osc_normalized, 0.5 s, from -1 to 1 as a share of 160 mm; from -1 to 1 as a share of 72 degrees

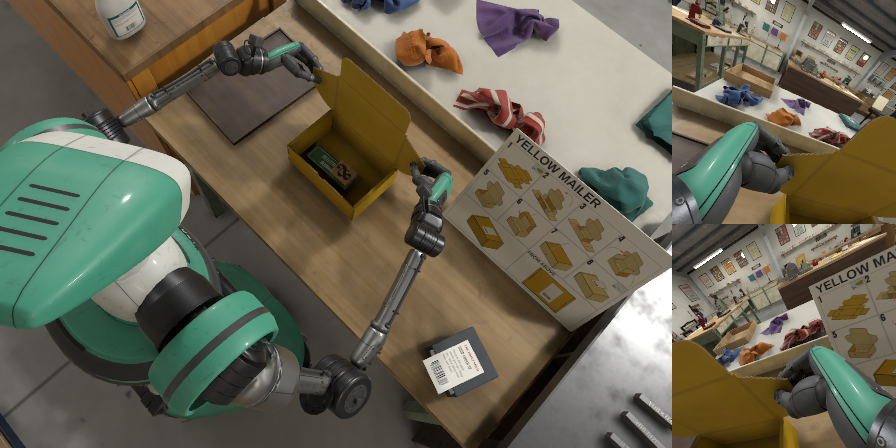R 608 -154 181, 27 84 -47, 95 -32 -1, 0, tips 16 39 123, 22 52 125, 4 53 125, -12 57 121, -27 49 109. L 607 172 180, 31 -83 -47, -94 -35 0, 0, tips 15 -39 124, 22 -51 124, 5 -53 125, -13 -55 121, -27 -50 110. Base. Camera 82 -346 1183, 27 20 -94, 71 -70 5

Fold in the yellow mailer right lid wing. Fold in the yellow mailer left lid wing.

[-0.266, 0.193, -0.017, 0.015, -0.015, -0.404, 0.99, 0.000, 0.000, 0.000, 0.000, 0.000, 0.000, 0.000, 0.000, 0.000, 0.000, -0.008, -0.004, 0.000, 0.000, 0.000, -0.276, -0.191, -0.043, -0.015, -0.014, 0.408, 1.00, 0.000, 0.000, 0.000, 0.000, 0.000, 0.000, 0.000, 0.000, 0.000, 0.000, 0.000, 0.000, 0.000, 0.000, 0.000, 0.000, 0.000, 0.000]
